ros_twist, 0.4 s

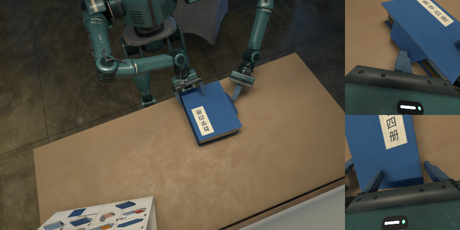R 433 63 868, 45 12 -88, -1 -99 -14, 110. L 502 258 835, 57 -59 -58, -72 -69 0, 0. Base. Camera 1018 -134 1878, -46 7 -89, 32 94 -9

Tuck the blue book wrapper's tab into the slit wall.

right_twist: {linear: {x: 0.002, y: 0.008, z: 0.010}, angular: {x: 0.00, y: 0.00, z: 0.00}}
right_gripper: {position: 0.110}
left_twist: {linear: {x: -0.001, y: -0.017, z: -0.009}, angular: {x: 0.00, y: 0.00, z: 0.00}}
left_gripper: {position: 0.000}
cmd_vel: {linear: {x: 0.000, y: 0.000}, angular: {z: 0.000}}
